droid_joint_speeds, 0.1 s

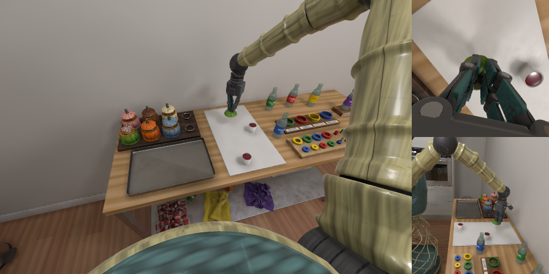R joints 138 29 12 94 -39 -51 64, 788 -371 120, 0 1 -100, -74 -68 -1, 12. Torso joints 649. Base. Head -16 45. Camera 128 -24 619, 67 -20 -71, -28 -96 0

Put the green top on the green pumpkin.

[0.07, -0.23, 0.17, 0.04, 0.13, -0.09, 0.20, 0.90, 0.014, 0.000, 0.000, 0.00, 0.00, 0.00]
